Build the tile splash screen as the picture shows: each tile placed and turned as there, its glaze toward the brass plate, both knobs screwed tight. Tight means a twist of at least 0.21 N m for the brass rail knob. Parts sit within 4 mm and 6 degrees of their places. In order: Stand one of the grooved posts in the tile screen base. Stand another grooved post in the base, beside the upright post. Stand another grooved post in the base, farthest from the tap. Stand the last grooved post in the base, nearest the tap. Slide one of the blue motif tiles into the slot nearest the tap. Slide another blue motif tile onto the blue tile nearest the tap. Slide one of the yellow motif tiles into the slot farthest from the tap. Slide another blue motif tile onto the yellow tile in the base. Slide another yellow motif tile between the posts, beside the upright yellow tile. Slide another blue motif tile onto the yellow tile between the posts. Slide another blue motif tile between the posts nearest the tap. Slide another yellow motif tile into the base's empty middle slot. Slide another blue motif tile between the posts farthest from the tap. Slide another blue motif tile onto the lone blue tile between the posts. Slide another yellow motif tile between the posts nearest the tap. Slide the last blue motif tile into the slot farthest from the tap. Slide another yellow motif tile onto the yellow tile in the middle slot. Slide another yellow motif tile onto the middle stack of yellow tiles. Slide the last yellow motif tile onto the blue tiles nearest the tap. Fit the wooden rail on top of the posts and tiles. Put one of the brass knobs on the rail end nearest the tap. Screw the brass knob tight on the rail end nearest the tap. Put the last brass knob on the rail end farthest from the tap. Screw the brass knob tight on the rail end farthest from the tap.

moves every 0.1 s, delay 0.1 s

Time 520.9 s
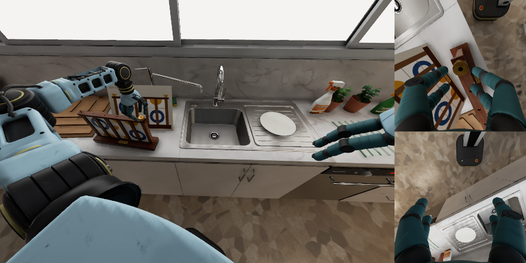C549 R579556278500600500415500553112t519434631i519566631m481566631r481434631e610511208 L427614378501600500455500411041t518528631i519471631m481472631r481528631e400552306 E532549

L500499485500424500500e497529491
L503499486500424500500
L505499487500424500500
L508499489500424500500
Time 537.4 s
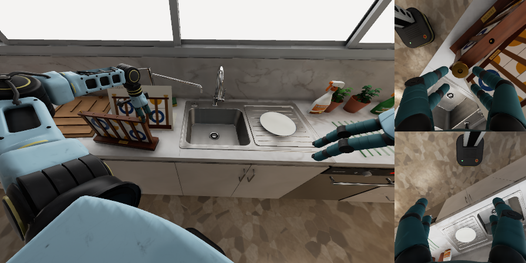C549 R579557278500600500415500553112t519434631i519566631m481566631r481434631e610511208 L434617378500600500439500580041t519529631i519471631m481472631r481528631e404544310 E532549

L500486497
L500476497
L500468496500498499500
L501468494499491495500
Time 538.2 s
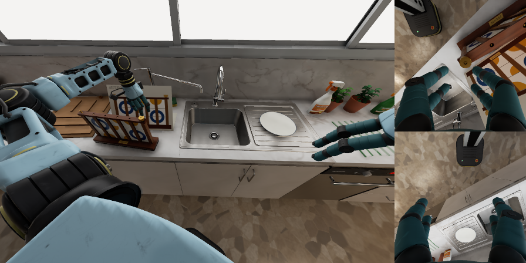C549 R579557278500600500415500553112t519434631i519566631m481566631r481434631e609511208 L435604376511599499425509566041t519529631i519471631m481472631r481528631e400550306 E532549

L502489478492456475500
L502489477491454474500
L503488476492454474500
L503488476492453473500
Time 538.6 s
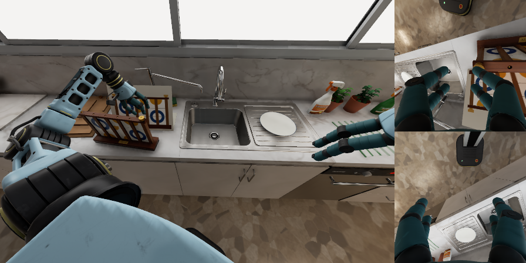C549 R579557278500600500415500553112t519434631i519566631m481566631r481434631e610511208 L437600370538592503410536525041t519529631i519472631m481472631r481528631e399572299 E532549

L503488476492453473500
L503488477492453473500
L503488477492454473500e517544460
L504488478492455473500e520541459
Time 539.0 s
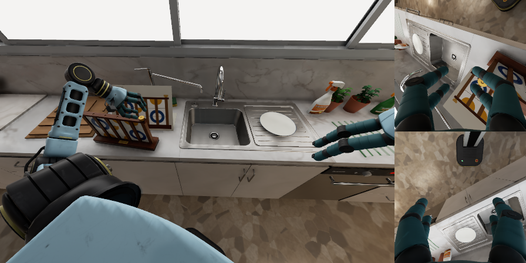C549 R579557278500600500415500553112t519434631i519566631m481566631r481434631e610511208 L439596364557579522424561477041t519529631i519472631m481472631r481528631e402590288 E532549

L504489478492457474500
L504490479493461476500
L504491482494466479500
L504492485496473483500
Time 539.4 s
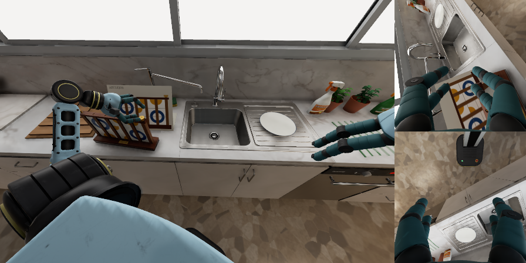C549 R579557278500600500415500553112t519434631i519566631m481566631r481434631e610511209 L440592359562565544462574444041t519529631i519472631m481472631r481528631e409602276 E532549

L503494489497479487500
L502496492498487492500
hold
hold
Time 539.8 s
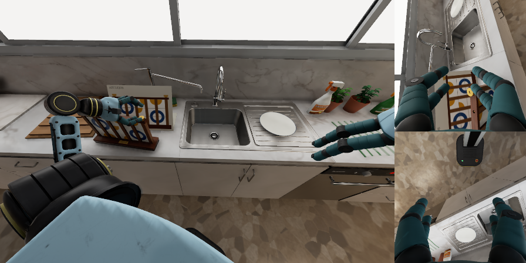C549 R579557278500600500415500553112t519434631i519566631m481566631r481434631e610511209 L441590356559559555485575436041t519529631i519472631m481472631r481528631e415608268 E532549

hold
hold
L500499499500500500500
B499502500
B498506499
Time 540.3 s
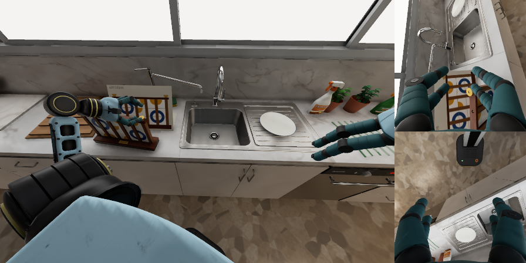C549 R579557278500600500415500553112t519434631i519566631m481566631r481434631e610511209 L441590356558559556487575435041t519529631i519472631m481472631r481528631e416609268 E532549

B496510498
B494515497
B491520496
B489525496
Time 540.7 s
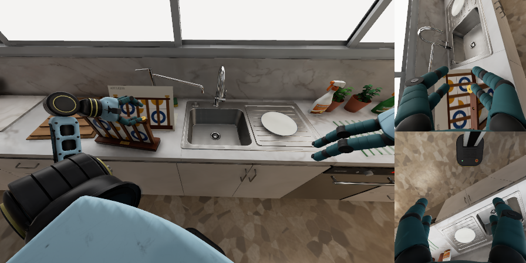C549 R579557278500600500415500553112t519434631i519566631m481566631r481434631e610511209 L440590356558559556487575435041t519529631i519472631m481472631r481528631e415609268 E532549

B488529495
B486533494
B485536493
B483540493
